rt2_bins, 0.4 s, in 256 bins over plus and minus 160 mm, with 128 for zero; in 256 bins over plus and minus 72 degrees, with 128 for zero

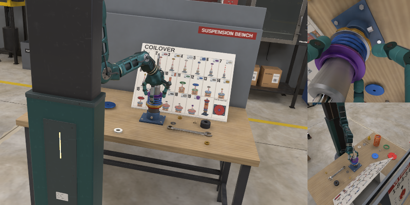R 447 -200 147, 24 0 -97, -49 86 -12, 76, tips 0 -55 152, 27 16 150, -46 27 152. Base. Camera -967 -430 692, 92 15 -37, 19 -98 9

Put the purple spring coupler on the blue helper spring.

0 128 128 128 128 128 128 84 128 107 131 151 141 132 108 143 132 128 128 128
